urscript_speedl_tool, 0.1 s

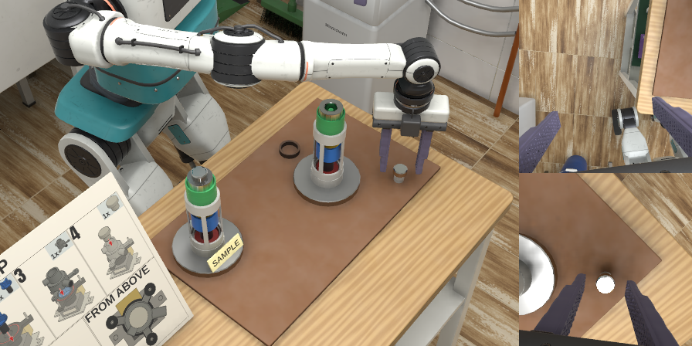R 246 1139 1018, 0 100 0, 100 0 -10, 55. L 209 949 1343, 0 100 0, -46 0 -89, 128. Base. Camera 1191, -2 75 66, 100 2 0

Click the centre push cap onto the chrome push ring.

speedl(in_tool([-0.001, 0.000, 0.010, 0.00, 0.00, 0.00]), a=5) # right
rq_move(144) # right
speedl(in_tool([0.000, 0.000, 0.000, 0.00, 0.00, 0.00]), a=5) # left
rq_move(0) # left
set_base([0.000, 0.000, 0.00])
